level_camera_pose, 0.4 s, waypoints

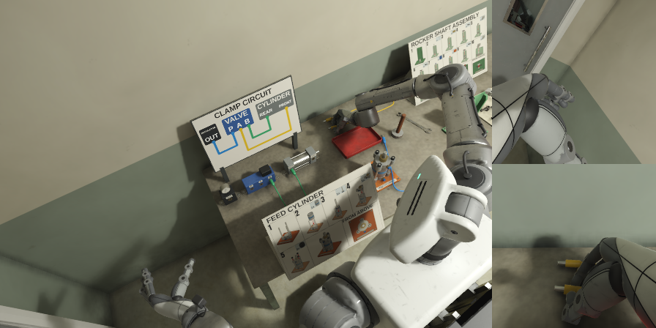R 228 1167 958, -47 88 0, -1 0 100, 0, tips 18 38 122, 19 63 122, 7 47 76, -11 43 68. L -339 758 212, -22 32 92, 97 -1 23, 104, tips 9 10 133, 25 -112 135, 6 -113 135, -11 -113 131. Base. Camera 1990, -14 82 56, 99 17 0
R557792490453588500499500600000t500500500i500500500m500500500r500500500 L415690303478532592597499523104t500500500i500500500m500500500r500500500 B500500500

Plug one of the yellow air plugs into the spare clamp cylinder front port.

R557791490453588500499500600001t500509496i501492496m500500496r500501496 L415690303478532592597500523104
